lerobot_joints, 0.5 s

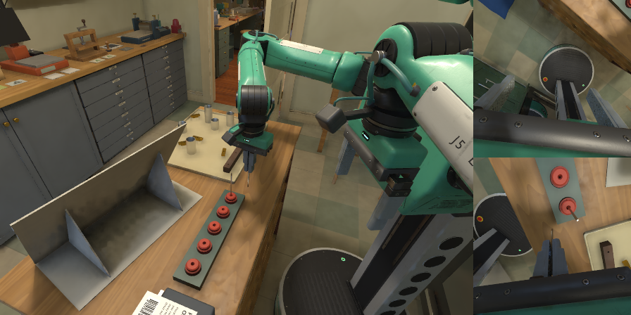R joints 96 33 -96 119 -86 85 29, 464 -82 147, -1 0 -100, 83 -55 -1, 3. L joints 111 54 -72 137 124 -104 88, 333 209 330, 0 0 -100, 0 -100 0, 110. Torso joints 649. Base. Camera 556 487 614, -8 -80 -60, -100 7 3
{"right_j1.pos": 96.2, "right_j2.pos": 32.8, "right_j3.pos": -95.5, "right_j4.pos": 118.9, "right_j5.pos": -86.0, "right_j6.pos": 85.5, "right_j7.pos": 29.2, "right_grip.pos": 2, "left_j1.pos": 110.6, "left_j2.pos": 54.3, "left_j3.pos": -72.3, "left_j4.pos": 136.5, "left_j5.pos": 124.0, "left_j6.pos": -103.7, "left_j7.pos": 88.2, "left_grip.pos": 100, "t1.pos": 648.6, "forward.pos": 0.0, "left.pos": 0.0, "turn_left.pos": 0.0}

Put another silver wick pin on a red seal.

{"right_j1.pos": 93.5, "right_j2.pos": 22.5, "right_j3.pos": -95.5, "right_j4.pos": 101.8, "right_j5.pos": -87.6, "right_j6.pos": 85.0, "right_j7.pos": 14.0, "right_grip.pos": 0, "left_j1.pos": 110.6, "left_j2.pos": 54.4, "left_j3.pos": -72.3, "left_j4.pos": 136.6, "left_j5.pos": 124.1, "left_j6.pos": -103.7, "left_j7.pos": 88.3, "left_grip.pos": 100, "t1.pos": 648.6, "forward.pos": -0.1, "left.pos": -0.1, "turn_left.pos": 0.0}
